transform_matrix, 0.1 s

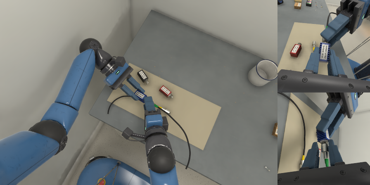R 467 70 113, 70 52 -49, 43 24 87, 26. L 484 119 104, -16 -89 -43, -98 17 0, 24. Base. Camera 268 3 871, 27 14 -95, 48 -88 0
right matrix: -0.574 0.429 0.697 0.467 0.817 0.241 0.524 0.070 0.057 0.870 -0.489 0.113; gripper: 0.026
left matrix: -0.076 -0.985 -0.157 0.484 -0.419 0.174 -0.891 0.119 0.905 -0.002 -0.426 0.104; gripper: 0.024
base: 0.000 0.000 0.000

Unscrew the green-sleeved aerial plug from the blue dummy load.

right matrix: -0.386 0.749 0.539 0.469 0.874 0.110 0.474 0.070 0.295 0.654 -0.697 0.115
left matrix: -0.075 -0.985 -0.157 0.484 -0.417 0.175 -0.892 0.120 0.906 -0.002 -0.424 0.104; gripper: 0.000
